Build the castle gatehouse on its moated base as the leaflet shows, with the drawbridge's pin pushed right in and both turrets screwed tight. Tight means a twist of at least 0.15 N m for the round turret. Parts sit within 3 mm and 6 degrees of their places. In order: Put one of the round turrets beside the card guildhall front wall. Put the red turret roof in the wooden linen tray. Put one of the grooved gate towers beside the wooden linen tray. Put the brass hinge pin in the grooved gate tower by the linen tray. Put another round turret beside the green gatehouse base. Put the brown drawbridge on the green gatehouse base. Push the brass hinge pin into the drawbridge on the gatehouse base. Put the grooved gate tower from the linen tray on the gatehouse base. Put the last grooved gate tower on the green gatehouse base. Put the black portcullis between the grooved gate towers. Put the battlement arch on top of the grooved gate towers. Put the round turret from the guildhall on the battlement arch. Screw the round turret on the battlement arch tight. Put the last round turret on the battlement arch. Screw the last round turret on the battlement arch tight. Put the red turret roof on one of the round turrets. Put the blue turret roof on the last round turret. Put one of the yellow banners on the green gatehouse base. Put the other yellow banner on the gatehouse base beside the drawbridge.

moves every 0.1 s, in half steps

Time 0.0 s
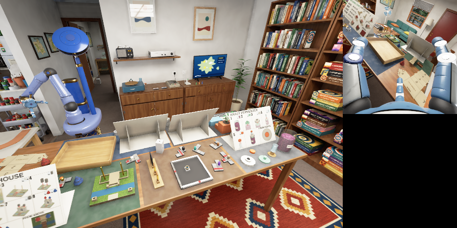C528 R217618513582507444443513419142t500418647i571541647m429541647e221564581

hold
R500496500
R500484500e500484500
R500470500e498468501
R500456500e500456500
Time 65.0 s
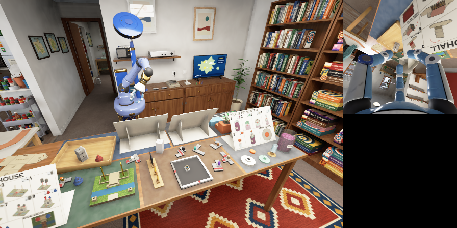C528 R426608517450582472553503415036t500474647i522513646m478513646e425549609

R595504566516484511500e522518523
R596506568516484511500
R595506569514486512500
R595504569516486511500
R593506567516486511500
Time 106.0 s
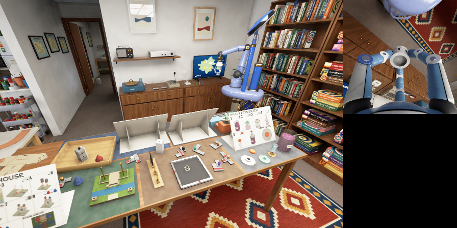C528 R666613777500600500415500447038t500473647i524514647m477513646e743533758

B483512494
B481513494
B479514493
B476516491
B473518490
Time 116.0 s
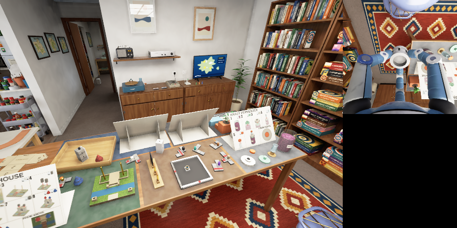C528 R778613445500600501402500520038t500473647i524514646m477513646e817532381

B501540499
B502542498
B502543498
B502546498
B501547498
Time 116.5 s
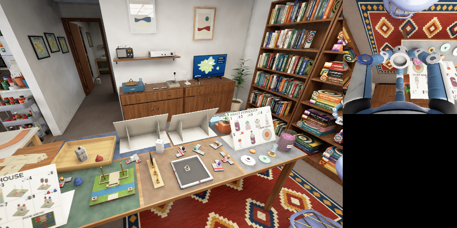C528 R757613440500600501402500521038t500473647i524514646m477513646e795532376

B501549498
B502550498
B502552498
B502553498
B502554498
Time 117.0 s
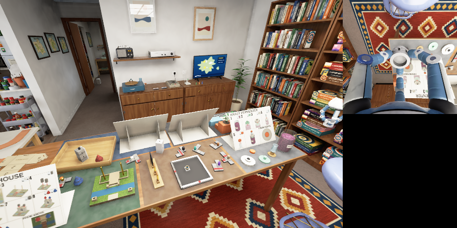C528 R732613434500600501402500521038t500473647i524514646m477513646e770532369

B502555498
B502556498
B502557497
B502557497
B502558498
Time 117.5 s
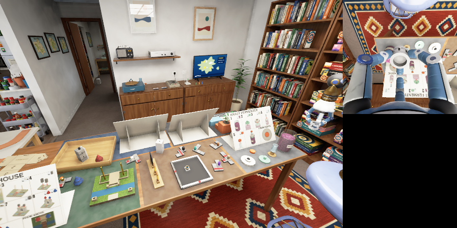C528 R704613427500600501402500522038t500473647i524514646m477513646e741532363

B502559498
B502559497
B502559497
B502559498
B502559498
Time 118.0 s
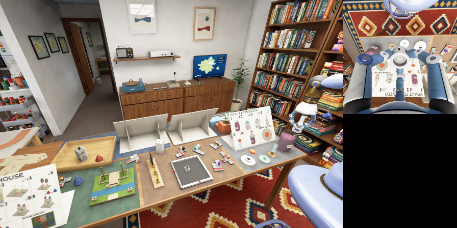C528 R675613421500600501403500523038t500473647i524514646m477513646e711532356

B502559498
B502559497
B502559497
B502558498
Ri490494497m508494497 B502557498
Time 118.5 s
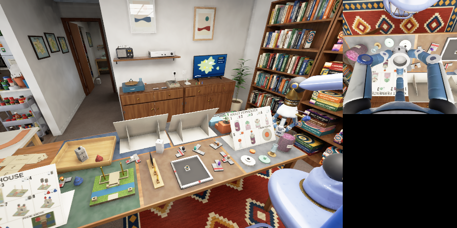C528 R645613415500600501403500524038t500473647i524514646m477513646e681532349

B502556497
B502556497
B502555498
B502554498
B502553498
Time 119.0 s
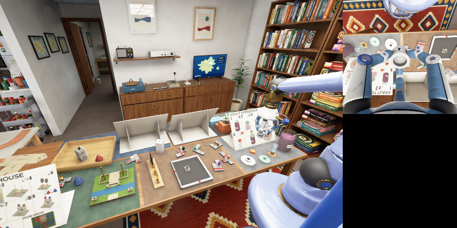C528 R617613409500600501403500525038t500473647i524514647m476513646e653532343

B502551498
B502550498
B501549498
B501547498
B501545498
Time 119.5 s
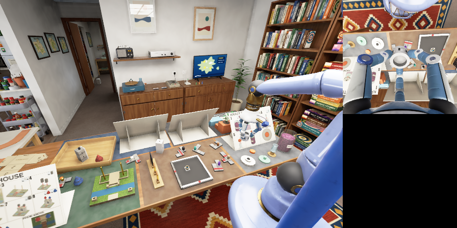C528 R593613404500600501403500525038t500473647i524514647m476513646e628532338

B502544498
B502542498
B502540498
B501537499
Ri491493496m509496497 B501535499
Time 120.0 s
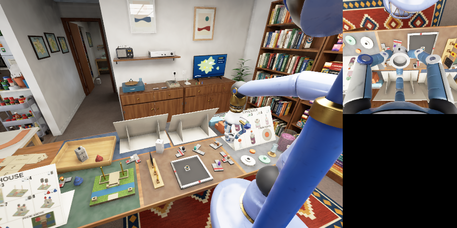C528 R572613401500600501403500526038t500473647i524514647m476513646e607532334

B501533499
B501531499
B501529499
B501527498
B501524499
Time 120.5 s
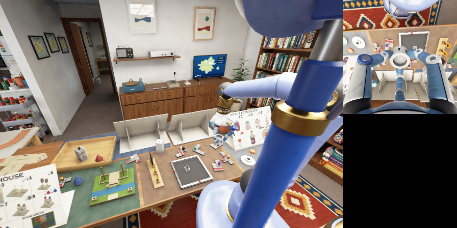C528 R557613398500600501404500526038t500473647i524514647m477513646e591532331

B501522499
B500519499
B500517499
B500514500
B501512500
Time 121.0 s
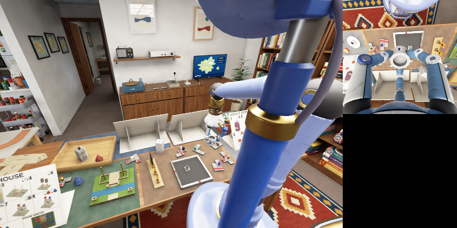C528 R547612396500600501404500527038t500473647i524514647m477513646e582532330

B501509500
B500506499
B500503499
hold
hold
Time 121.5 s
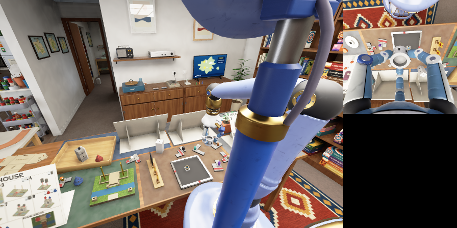C528 R545612396500600501404500527038t500473647i524514647m477513646e579532329

hold
hold
R499502506500500500500
hold
R499504506
hold
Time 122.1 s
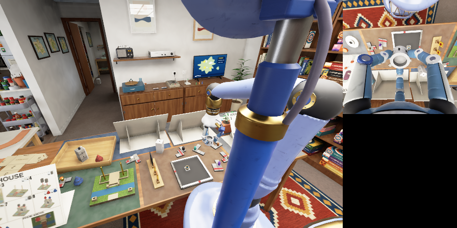C528 R545613396500600501404500527038t500473647i524514647m477513646e579532329

hold
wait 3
R498504507
hold
hold
hold
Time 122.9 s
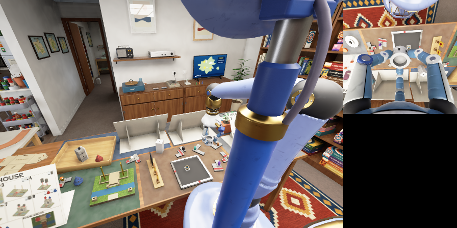C528 R545613396500600501404500527038t500473647i524514647m477513646e578532329

R483514500
R462528496500502500500
R440544493500504500500
R426554488498506501500i489493495m509494496
R419558486t501510496i488493494m510493495
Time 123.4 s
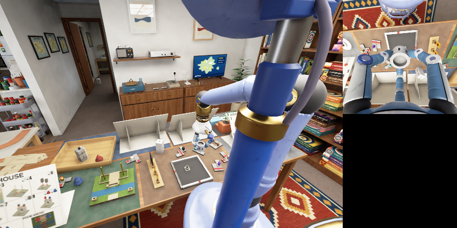C528 R532622393501600501405501530038t500473647i524514647m477513646e571530332

R418558484498504501500t501511496i487492494m512492495
R418558484500506503500t501512496i486491494m513493495
R418558484500506503500
R416558485500504503500
R416560485500504503500i487491494
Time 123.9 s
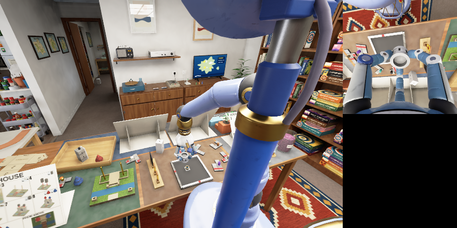C528 R511637388501600501406501534038t500474647i523514646m477513646e553530339

R416560485500506503500
R418558484
R418556484500504503500
R419558486500506503500
R418558487500506503500e437520493
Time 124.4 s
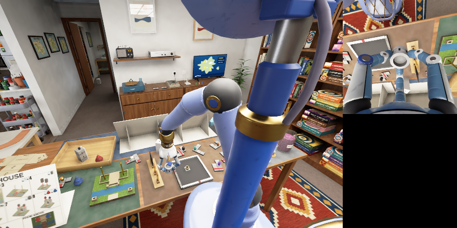C528 R490652383501600500408501539038t500474647i524514646m477513646e532535344

R416558485501504502500e436524488
R418558484501504502500
R422558486500504503500
R423560488500506503500
R426564488
